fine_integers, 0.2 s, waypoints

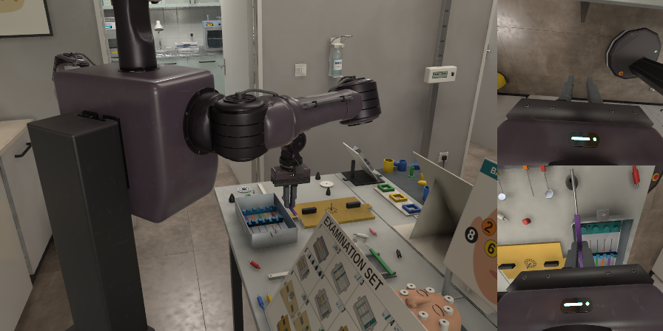R 501 -109 128, 0 2 -100, -74 68 1, 8. L 459 340 166, 0 1 -100, -70 -71 -1, 24. Base. Camera -483 -628 709, 77 52 -38, 55 -83 -3
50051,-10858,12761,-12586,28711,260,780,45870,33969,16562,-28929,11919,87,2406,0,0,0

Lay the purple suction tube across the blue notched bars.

49937,-10211,12908,-12610,28714,168,6,45713,34637,16399,-28993,11927,23,2406,-907,3983,-75
